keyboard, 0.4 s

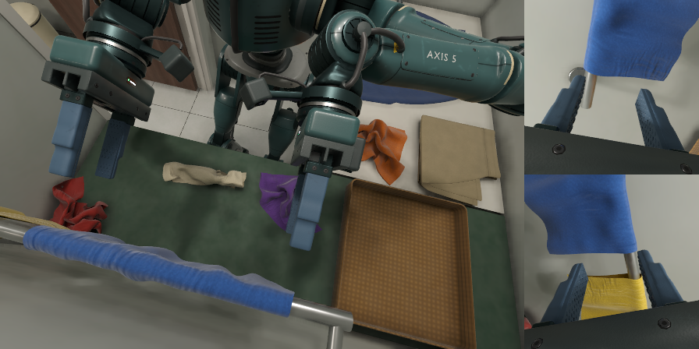R -188 263 107, -22 32 -92, -8 -95 -31, 53. L 53 270 37, -22 34 -92, 8 94 33, 53. Base. Camera 1530, 4 93 36, 100 -5 0

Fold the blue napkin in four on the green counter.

R> a2 r26 s15 i13 l3 x4 L> a9 r25 s10 i12 l3 x3
